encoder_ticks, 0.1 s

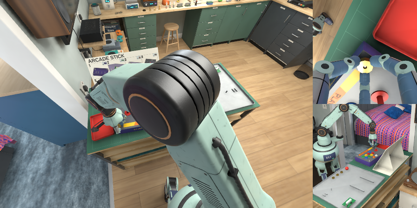R joints -57 36 94 -8 46 37, 276 455 75, 0 0 -100, 90 44 0, 19, tips 0 -17 146, 15 9 146, -16 9 146. Torso joints 284. Base. Camera 42 220 673, 56 7 -83, 13 -99 0
1396,2462,3119,1953,2570,2464,19,0,-17,146,15,9,146,-16,9,146,284,0,0,2048

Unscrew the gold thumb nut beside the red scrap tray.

1395,2462,3117,1952,2572,2125,4,0,-6,141,1,0,138,-1,2,138,284,0,0,2048
